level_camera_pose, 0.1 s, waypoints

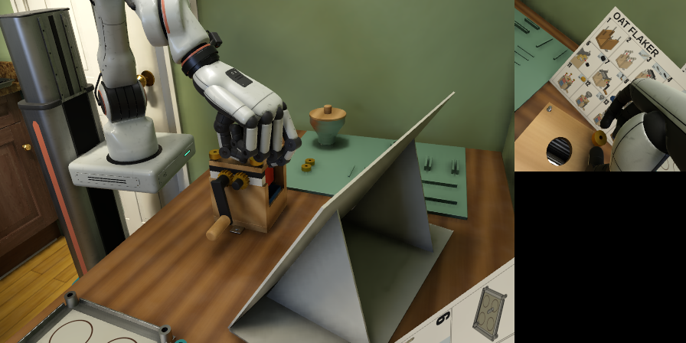R -18 318 637, 0 100 0, 91 0 -42, 21, tips 24 37 155, 24 95 157, 9 63 99, -15 58 86, -31 57 79. Base. Camera 463, -3 46 89, 100 6 0
R496580409500600500591500458021t500500500i500500500m500500500r500500500l500500500 B500500500

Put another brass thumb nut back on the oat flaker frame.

R496576409500600500591500459019m499499506r501498506l501499505
